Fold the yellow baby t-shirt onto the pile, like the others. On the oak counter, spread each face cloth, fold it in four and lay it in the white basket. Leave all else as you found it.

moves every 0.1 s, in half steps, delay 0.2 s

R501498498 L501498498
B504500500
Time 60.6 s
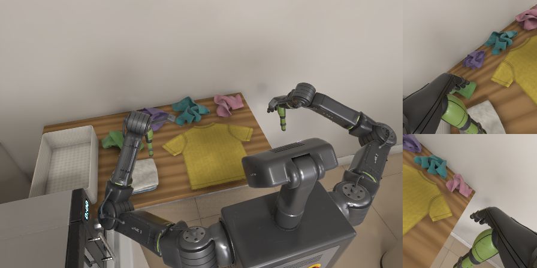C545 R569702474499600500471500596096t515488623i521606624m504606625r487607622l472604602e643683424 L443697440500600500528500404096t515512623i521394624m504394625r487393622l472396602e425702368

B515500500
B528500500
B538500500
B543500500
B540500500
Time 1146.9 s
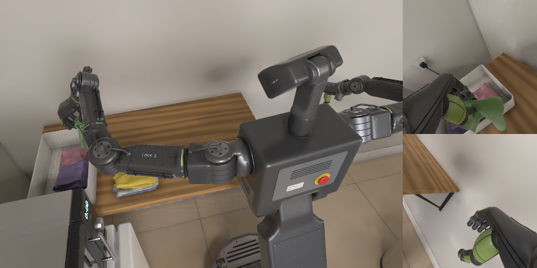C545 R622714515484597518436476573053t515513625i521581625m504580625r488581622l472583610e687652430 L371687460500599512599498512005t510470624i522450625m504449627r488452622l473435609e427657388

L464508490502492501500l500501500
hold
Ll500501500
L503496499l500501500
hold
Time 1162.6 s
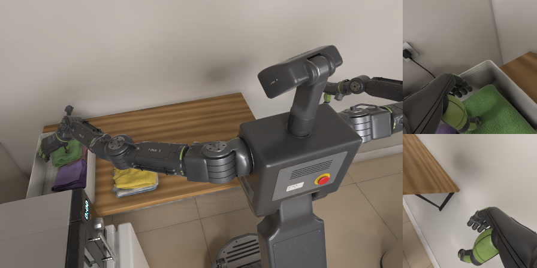C545 R622714515484597518436476573053t515513625i521581625m504580625r488581622l472583610e687651430 L340725455485597518597510523058t515490624i521417625m504417625r487417622l473414609e431670403

hold
hold
hold
hold
L503496499
hold
Lt501500500
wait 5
L504494498
L507482500
L510470499
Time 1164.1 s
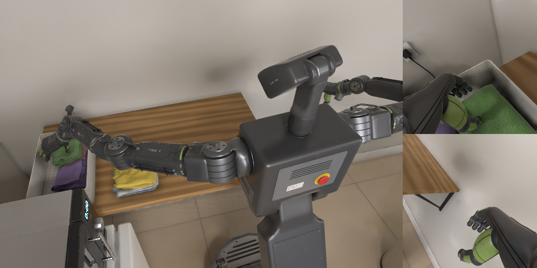C545 R622714515484597518436476573053t515513625i521581625m504580625r488581622l472583610e687652430 L341724455485597518597510523057t515489624i521417625m504417625r487417622l473414609e431670403

L513464498498500499500
L514464497
L514464497498500496500e495480490
L515466498e495478492
L517466499498500496500
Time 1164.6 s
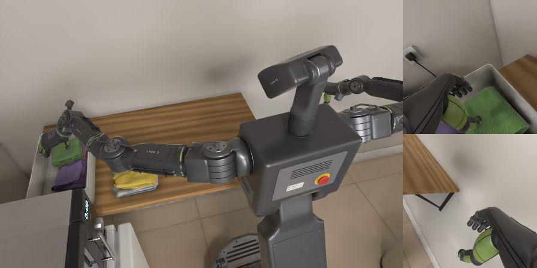C545 R622714515484597518436476573053t515513625i521581625m504580625r488581622l472583610e687651430 L343719456486597518597510523057t515489624i521417625m504417625r487417622l473414609e429668398

L517466496498500496500
L517466496498500496500
L515464495498500496500
L515466495496502495500
L515466495496502495500
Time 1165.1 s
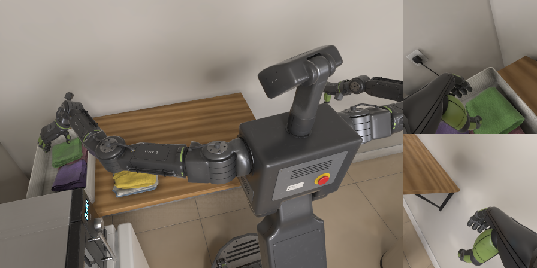C545 R622714515484597518436476573053t515513625i521581625m504580625r488581622l472583610e687652430 L347709455489598515597507523057t515489624i521417625m504417625r487417622l473414609e428663395

L518466494495502497500
L516466493497502498500
L516466493498502496500
L514468492496502495500
L510480495
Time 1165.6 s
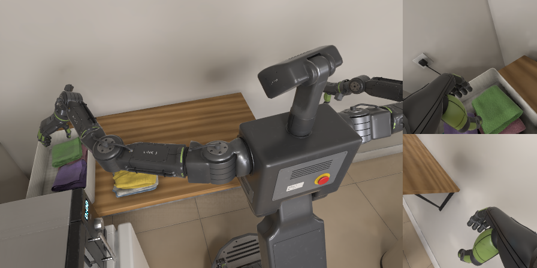C545 R622714515484597518436476573053t515513625i521581625m504580625r488581622l472583610e687652430 L351700454493599512598505521057t515489624i521417625m504417625r487417622l473414609e427660393

hold
hold
hold
hold
L535492505499506502500t500506500i500494500m500494500r500494500l500495499
L568486511497512501500t500518500i500482500m500482500r500485500l500486496
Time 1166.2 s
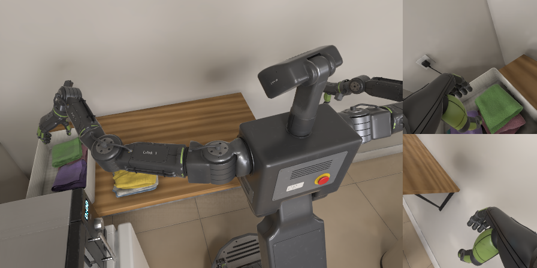C545 R622714515484597518436476573053t515513625i521581625m504580625r488581622l472583610e687652430 L353696453495599510598503520057t515489624i521417625m504417625r487417622l473414609e427659392

L580484511497514501500t500521499i500481500m500479500r500481500l500483494
L582486512497514498500t500515498m500484500l500488494
L582488512497514498500i500494499m500493500r500492500
L579490513497514498500i500497499r500495500l499497498
L579492513497514498500
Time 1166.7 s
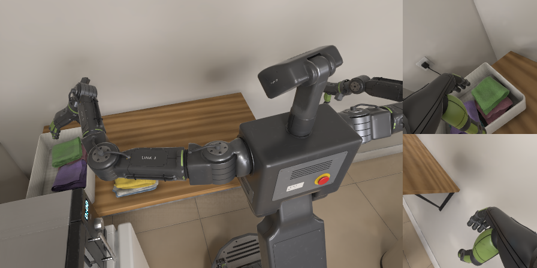C545 R622714515484597518436476573053t515513625i521581625m504580625r488581622l472583610e687651430 L369694456495600508599504510096t515510624i521397625m504396625r487398622l473398604e426659384

L579492513496514500500t500501500e499492490
L580494511497514501500
L580496511497516501500
L580496511497518501500
L580496511497518501500
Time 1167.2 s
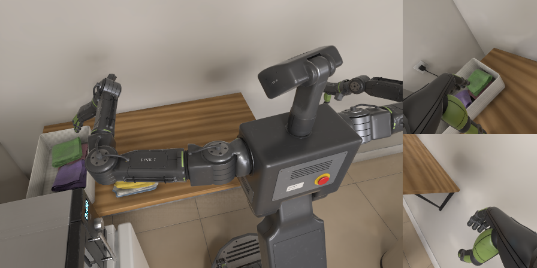C545 R622714515484597518436476573053t515513625i521581625m504580625r488581622l472583610e687652430 L391692460496600506600504497096t515513623i521396625m504394625r487393622l473399604e426658380

L580498511496518502500
L580498511496518502500
L580496511497518501500
L578496510497518501500
L577498512499518502500
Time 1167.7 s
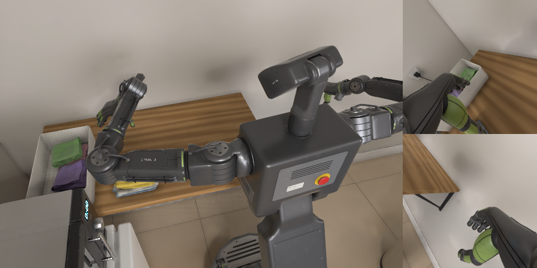C545 R622714515484597518436476573053t515513625i521581625m504580625r488581622l472583610e687652430 L410692463494600503598506482096t515513623i521396625m504394625r487393622l472399604e426659381

L579500513499516502500e500498526
L579500513499516502500
L579498513501516503500
L579500513502516501500
L579500513502516501500
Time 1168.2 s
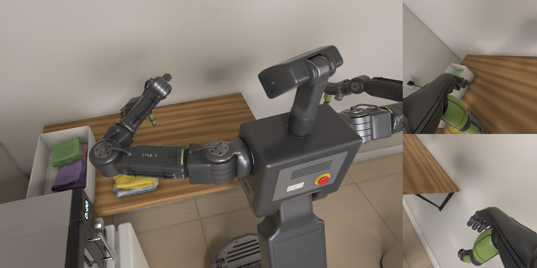C545 R622714515484597518436476573053t515513625i521581625m504580625r488581622l472583610e687652430 L434692467492600503593508464096t515512623i521396625m504394625r487393622l472399604e427659388

L577500512502516501500
L571500511502514501500
L542498507500510500500e510496530
L513498501
hold
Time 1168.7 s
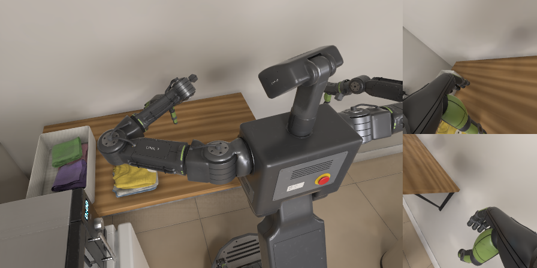C545 R622714515484597518436476573053t515513625i521581625m504580625r488581622l472583610e687652430 L456692471491599506586511451096t515512623i521396625m504394625r487393622l472399604e429661401

hold
hold
hold
L498500499
L497500498
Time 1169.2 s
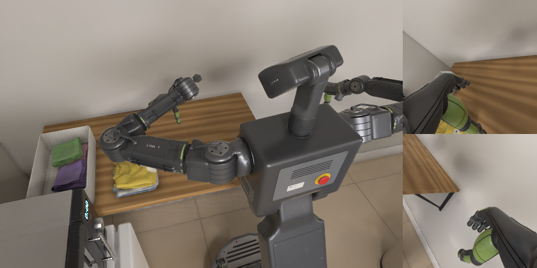C545 R622714515484597518436476573053t515513625i521581625m504580625r488581622l472583610e687652430 L458692471491599506586510449096t515513623i521396625m504394625r487393622l472399604e430660402

hold
hold
hold
hold
hold
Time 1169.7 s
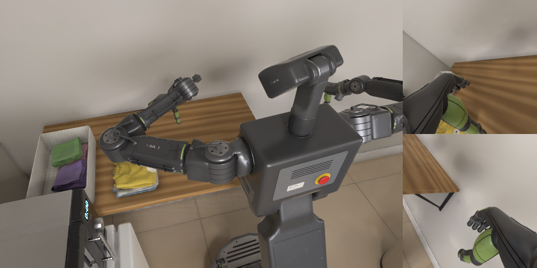C545 R622714515484597518436476573053t515513625i521581625m504580625r488581622l472583610e687652430 L457692471491599506586510449096t515513623i521396625m504394625r487393622l472399604e429660402

hold
hold
hold
hold
hold
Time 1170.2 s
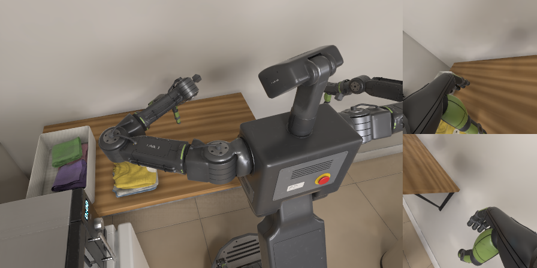C545 R622714515484597518436476573053t515513625i521581625m504580625r488581622l472583610e687652430 L457692471491599506586510449096t515513623i521396625m504394625r487393622l472399604e429660402

done
